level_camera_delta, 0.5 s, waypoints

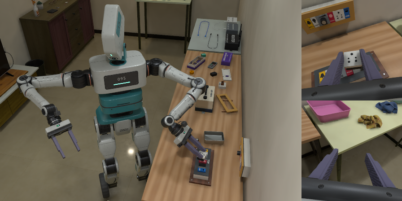R -428 1102 1076, 50 54 -67, -80 0 -60, 70. L 262 1202 1156, 73 58 -37, -45 0 -89, 41. Base. Camera 1339, -1 59 81, 100 2 0

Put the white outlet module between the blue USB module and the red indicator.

R500501500500500500500 L505532484500474499490 B500500500
